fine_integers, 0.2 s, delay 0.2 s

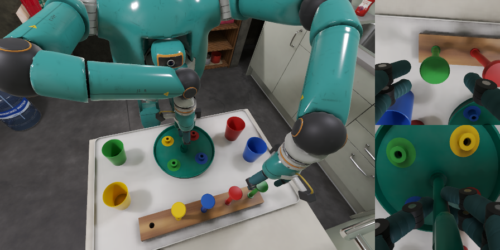R 359 -2 109, -2 3 -100, -99 13 2, 6, tips 0 -12 145, 12 12 146, -12 11 146. L 584 154 153, 0 0 -100, 0 -100 0, 57, tips 0 37 146, 12 -36 147, -12 -36 147. Base. Camera 683 -112 628, -57 20 -80, 28 96 4
35889,-195,10938,-20675,23535,588,572,0,-1168,14516,1151,1166,14637,-1151,1061,14603,58357,15444,15260,31409,24,-26,5655,0,3741,14575,1152,-3624,14693,-1151,-3624,14693,0,0,0

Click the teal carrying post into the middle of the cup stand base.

35878,-200,10821,-20559,23554,584,1631,0,-1859,14537,1151,1906,14667,-1152,1796,14635,58304,15699,13177,31407,-37,8,4103,0,2955,14577,1152,-2782,14694,-1151,-2782,14694,-11,-3,0
